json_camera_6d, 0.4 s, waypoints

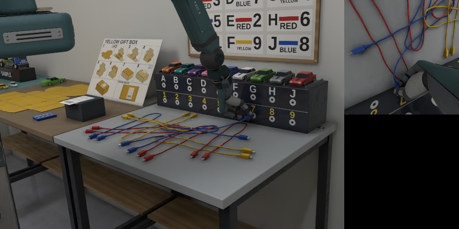R 250 3 1240, 87 46 14, -44 64 62, 0, tips 15 37 124, 17 57 126, 6 45 63. Base. Camera 407, -7 -96 -28
{"arm": {"position": [0.250, 0.003, 1.240], "rotation": [-0.196, 0.609, -0.769, -0.444, 0.644, 0.623], "gripper": 0.000, "thumb": [0.015, 0.037, 0.124], "index": [0.017, 0.057, 0.126], "middle": [0.006, 0.045, 0.063]}, "base": [0.000, 0.000, 0.000]}

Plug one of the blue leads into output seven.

{"arm": {"position": [0.250, 0.003, 1.241], "rotation": [-0.195, 0.620, -0.760, -0.434, 0.640, 0.634], "gripper": 0.000, "thumb": [0.018, 0.048, 0.121], "index": [0.018, 0.044, 0.122], "middle": [0.006, 0.045, 0.063]}, "base": [0.000, 0.000, 0.000]}
